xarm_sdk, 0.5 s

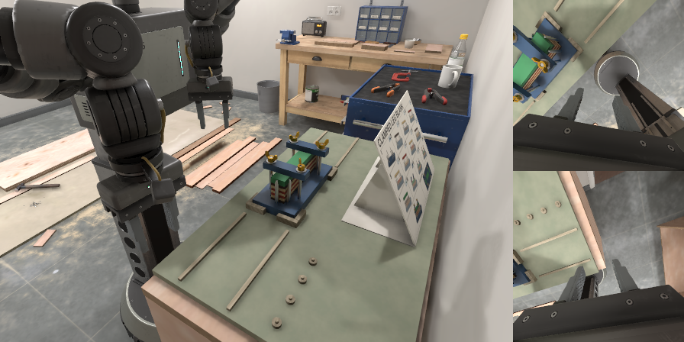R 441 -390 255, 0 0 -100, -20 -98 0, 50. L 296 -9 269, 1 0 -100, -89 -46 -1, 54. Base. Camera 752 -627 600, -40 74 -54, 89 46 -2
right.set_servo_cartesian([440.8, -390.0, 255.0, 180.0, 0.0, -11.7])
right.set_gripper_position(385)
left.set_servo_cartesian([296.2, -9.5, 268.7, -179.5, 0.0, -62.4])
left.set_gripper_position(414)
base.move(0.0, 0.0, 0.0)

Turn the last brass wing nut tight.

right.set_servo_cartesian([441.2, -389.6, 254.6, 180.0, 0.0, -11.7])
left.set_servo_cartesian([283.2, -15.0, 270.0, -179.9, 0.1, -62.4])
base.move(-0.1, 0.0, 0.0)
